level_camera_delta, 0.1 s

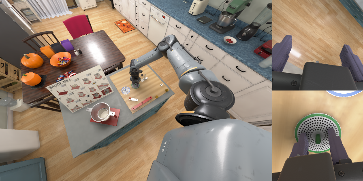R -7 824 492, 1 100 0, -88 1 47, 40. L -369 410 -291, 0 100 0, 45 0 89, 94. Base. Head -63 63. Camera 1741, 0 89 45, 100 0 0

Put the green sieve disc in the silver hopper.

R500500500500500500460 B500500500 E501500
